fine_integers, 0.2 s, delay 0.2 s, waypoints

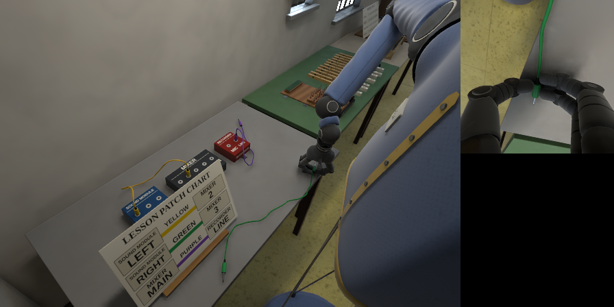R 229 -509 786, 2 -18 -98, 100 7 1, 8, tips 0 -17 159, 15 13 160, -15 14 161. Base. Camera 272 409 1665, 27 -67 -69, -91 -40 4
22921,-50892,78552,20434,21996,-1740,836,0,-1741,15914,1517,1287,16009,-1517,1402,16067,0,0,0

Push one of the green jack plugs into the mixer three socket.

22889,-50915,78450,20426,21994,-1760,0,0,-1344,15699,1517,1056,15884,-1517,1004,15850,3,-1,6
